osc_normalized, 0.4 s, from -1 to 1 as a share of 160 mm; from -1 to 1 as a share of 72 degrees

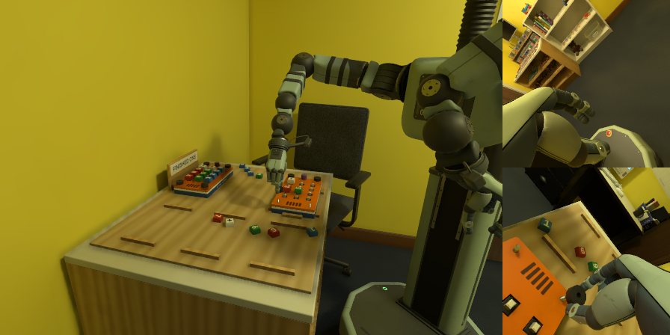R 490 -228 84, -1 0 -100, 72 69 0, 11, tips 13 23 104, 13 54 106, 6 38 53, -8 36 47. L 358 237 151, 1 0 -100, 86 -51 1, 35, tips 12 -15 104, 20 -63 105, 6 -63 105, -9 -34 56. Base. Camera 948 436 433, -45 -83 -33, -88 48 0

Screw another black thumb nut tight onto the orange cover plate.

[0.016, 0.010, -0.037, 0.000, 0.000, 0.000, 1.00, 0.000, 0.000, 0.000, 0.000, 0.000, 0.000, 0.000, 0.000, 0.000, 0.000, 0.000, 0.000, 0.000, 0.000, 0.000, 0.000, 0.000, 0.000, 0.13, 0.000, 0.000, 0.000, 0.000, 0.000, 0.000, 0.000, 0.000, 0.000, 0.000, 0.000, 0.000, 0.000, 0.000, 0.000]
